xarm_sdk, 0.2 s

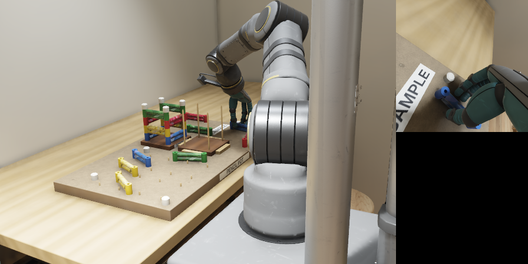R 374 -465 846, 3 12 -99, -24 -96 -12, 23, tips 12 21 105, 18 57 105, 4 57 105. Base. Camera -195 656 1230, 51 -80 -31, -85 -52 -5
arm.set_servo_cartesian([374.2, -465.1, 845.9, -172.9, 0.0, -14.1])
arm.set_gripper_position(246)
arm.move_thumb(12.5, 21.4, 104.7)
arm.move_index(17.8, 57.3, 105.4)
arm.move_middle(3.5, 57.4, 105.3)
base.move(0.0, 0.0, 0.0)

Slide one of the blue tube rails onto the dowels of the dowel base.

arm.set_servo_cartesian([373.9, -465.5, 840.5, -173.0, -0.2, -14.0])
arm.set_gripper_position(244)
arm.move_thumb(12.7, 21.5, 104.7)
arm.move_index(17.7, 57.4, 105.4)
arm.move_middle(3.6, 57.4, 105.2)
base.move(0.1, 0.1, 0.0)
